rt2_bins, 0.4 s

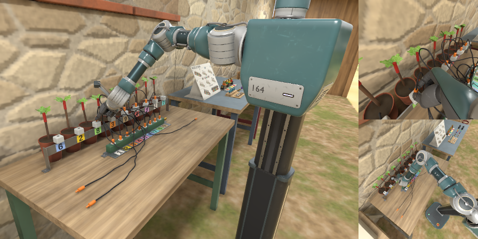R 204 -749 155, 44 -45 -77, -71 -70 1, 0, tips 15 38 124, 16 59 126, 6 45 63, -10 43 56, -22 41 51. Base. Camera 653 213 558, -68 -63 -37, -70 72 6

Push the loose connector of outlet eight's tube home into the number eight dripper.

0 129 127 130 128 128 128 255 128 128 128 128 128 128 128 128 128 128 128 128 128 128 128 128 128 128
